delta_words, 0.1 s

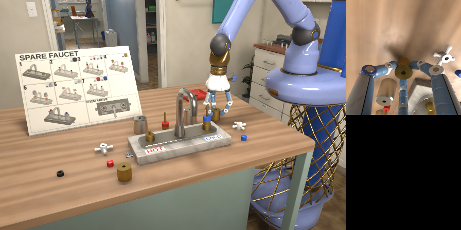R 165 407 940, -1 100 0, 14 0 -99, 33, tips 0 -24 146, 21 13 146, -22 13 146. Base. Camera 1290, 0 41 91, 100 1 0

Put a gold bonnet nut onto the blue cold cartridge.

R left 1 up 31 near 4 ccw 10 close 15t500509496i490494495m511493495 B500500500
